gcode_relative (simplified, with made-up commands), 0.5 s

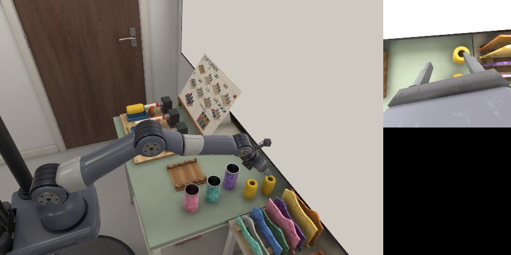R 846 -96 130, 60 2 -80, 18 -98 12, 78. Base. Camera 255 -669 977, 31 70 -65, 93 -37 5

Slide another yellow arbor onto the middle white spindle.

G91 G1 X31.1 Y-42.7 Z-12.0 A7.3 B-1.6 C-9.7 S78.4
